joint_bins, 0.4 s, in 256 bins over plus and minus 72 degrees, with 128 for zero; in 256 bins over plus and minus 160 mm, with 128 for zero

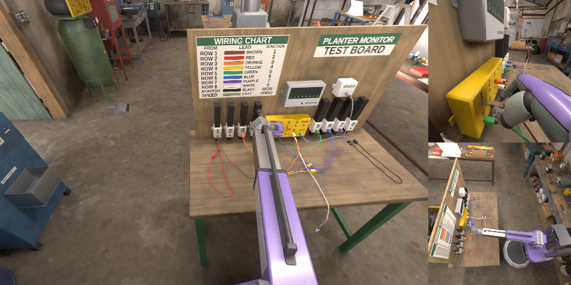R joints 17 83 235 -51 -52 116, 839 -354 985, 58 -19 -79, -19 -98 10, 0, tips 15 40 121, 16 63 122, 7 33 70, -8 28 65, -16 31 56. Torso joints 705. Base. Camera 39 154 1692, 72 -14 -67, -19 -98 0

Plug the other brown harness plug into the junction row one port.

128 128 131 128 128 129 0 128 128 128 128 128 128 128 128 128 128 128 128 128 128 128 128 128 128 128
